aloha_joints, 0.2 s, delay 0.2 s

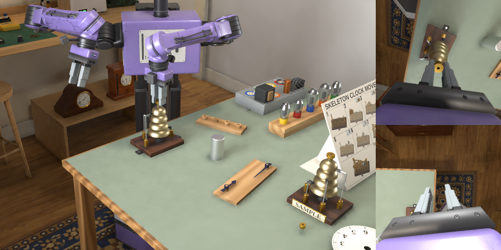R joints 141 62 59 112 52 118 48, 495 -338 259, 29 -29 -91, -72 -70 0, 34. L joints 113 2 77 68 82 106 161, 520 -55 187, 0 0 -100, 73 68 0, 23. Torso joints 734. Base. Camera 2053 -203 917, -87 15 -47, 15 99 3
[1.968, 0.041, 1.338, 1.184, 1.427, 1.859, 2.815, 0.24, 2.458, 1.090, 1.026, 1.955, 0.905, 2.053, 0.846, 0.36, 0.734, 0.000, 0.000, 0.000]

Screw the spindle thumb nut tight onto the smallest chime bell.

[1.976, 0.037, 1.321, 1.180, 1.450, 1.845, 2.090, 0.00, 2.457, 1.090, 1.026, 1.955, 0.906, 2.052, 0.845, 0.36, 0.734, 0.000, 0.000, 0.000]
